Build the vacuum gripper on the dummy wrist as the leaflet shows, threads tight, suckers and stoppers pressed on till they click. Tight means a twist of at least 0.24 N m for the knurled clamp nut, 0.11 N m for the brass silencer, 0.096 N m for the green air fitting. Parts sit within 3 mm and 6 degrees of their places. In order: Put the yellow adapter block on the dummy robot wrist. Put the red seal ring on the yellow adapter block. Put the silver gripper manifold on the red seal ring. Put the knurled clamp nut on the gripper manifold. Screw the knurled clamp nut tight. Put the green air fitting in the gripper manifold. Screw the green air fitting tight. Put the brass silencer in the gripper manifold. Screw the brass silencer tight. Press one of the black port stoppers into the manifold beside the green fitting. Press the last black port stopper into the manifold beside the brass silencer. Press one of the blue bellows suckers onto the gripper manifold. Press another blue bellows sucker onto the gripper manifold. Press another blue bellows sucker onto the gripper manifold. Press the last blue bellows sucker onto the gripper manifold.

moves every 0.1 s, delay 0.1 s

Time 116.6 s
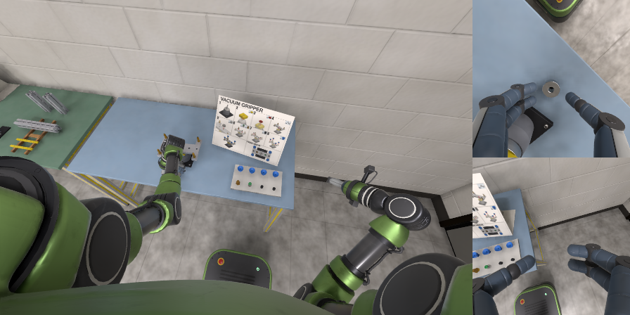C558 R602660315523580556593499462044t500469629i512530631m488530631e551656223 L421733363505600502410506456043t500531645i512470647m488470647e445649288

L500514499
hold
hold
Lt500496500i500504500m500504500
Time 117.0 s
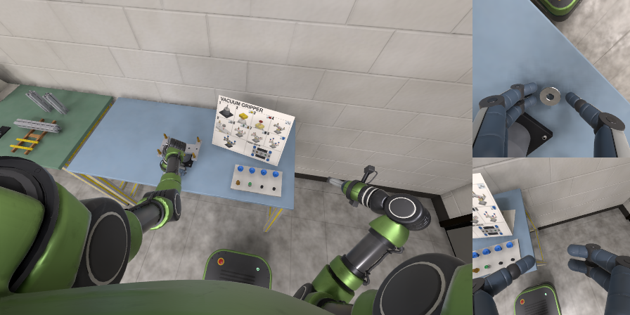C558 R602660315523580556593499462044t500469629i512530631m488530631e551656223 L421738363505600503410506456043t500531645i512470647m488470647e444648291

Lt500495500i500505500m500505500
Li500505500m500505500
Lt500495500i500505500m500505500
Lt500495500i500505500m500505500
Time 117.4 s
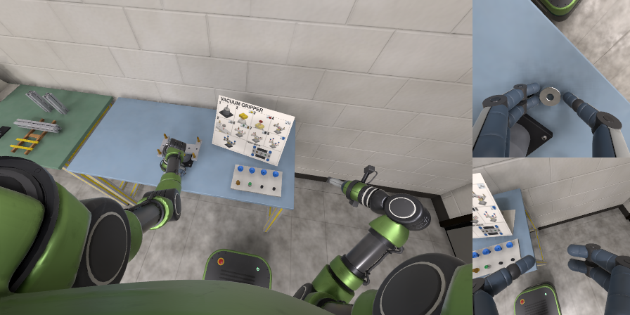C558 R602660315523580556593499462044t500469629i512530631m488530631e551656223 L421738363505600503410506456035t500526645i512475647m488475647e444647291

Lt500495500i500505500m500505500
Lt500495500i500505500m500505500
Lt500495500i500505500m500505500
Lt500499500i500501500m500501500
Lt500489496i500509497m500508497
Lt500478490i500517493m500517493
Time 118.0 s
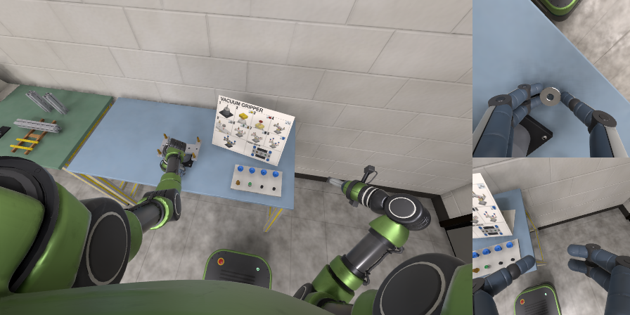C558 R602660315523580556593499462044t500469629i512530631m488530631e551656223 L421738363505600503410506456025t500522646i512479647m488480647e444647291

Lt500471485i500523490m500523490
Lt500473486m500522491
Li500523491m500523491
Lt500474488
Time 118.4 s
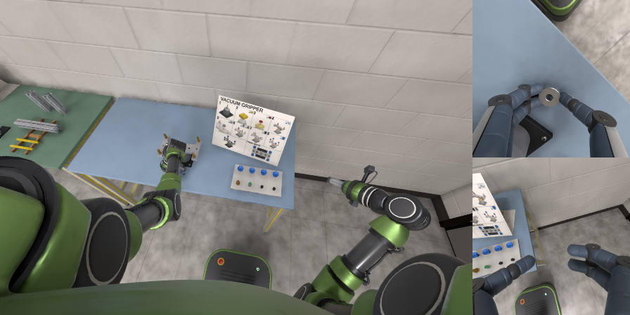C558 R602660315523580556593499462044t500469629i512530631m488530631e551656223 L421738363505600503410506456021t500519644i512480646m488481646e444647291

hold
hold
L500487499501499500500
L499474498501498500500
L496460494503494499500
